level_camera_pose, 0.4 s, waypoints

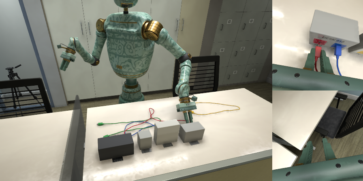R -534 412 1088, -38 77 -51, -80 0 60, 27. L 324 637 756, 15 75 -64, -97 0 -23, 14. Base. Camera 685, 0 48 88, 100 0 0
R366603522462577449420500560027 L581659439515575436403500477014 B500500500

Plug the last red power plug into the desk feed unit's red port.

L581659436515575436403499477000
